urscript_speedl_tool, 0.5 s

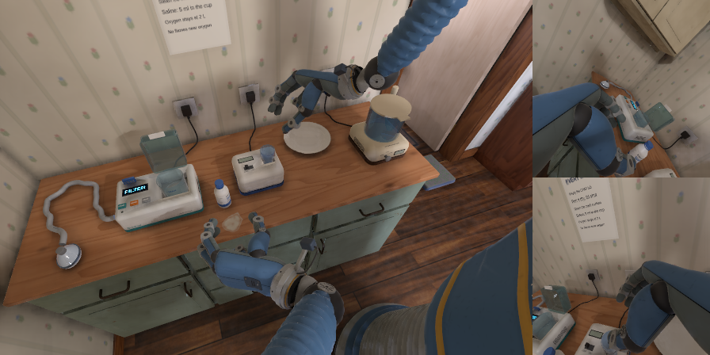R 28 536 692, -63 75 -17, -33 -7 94, 70, tips 27 24 198, 41 119 199, 11 121 199, -19 65 106. L -117 634 357, -21 35 91, 97 -4 24, 82, tips 27 -19 198, 42 -127 200, 11 -128 200, -19 -65 107. Camera 1590, -3 77 63, 100 4 0

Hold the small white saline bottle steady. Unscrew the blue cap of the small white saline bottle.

speedl(in_tool([0.141, -0.008, 0.124, 0.02, -0.43, 0.30]), a=5) # right
rq_move(148) # right
set_thumb([0.000, 0.004, 0.001]) # right
set_index([-0.001, 0.003, 0.000]) # right
set_middle([0.001, 0.002, 0.000]) # right
set_ring([0.000, 0.000, 0.002]) # right
speedl(in_tool([-0.016, -0.014, 0.133, 0.18, 0.01, -0.01]), a=5) # left
rq_move(121) # left
set_thumb([0.000, -0.002, 0.000]) # left
set_index([0.000, -0.001, 0.000]) # left
set_middle([0.002, 0.001, 0.000]) # left
set_ring([0.001, 0.000, -0.001]) # left
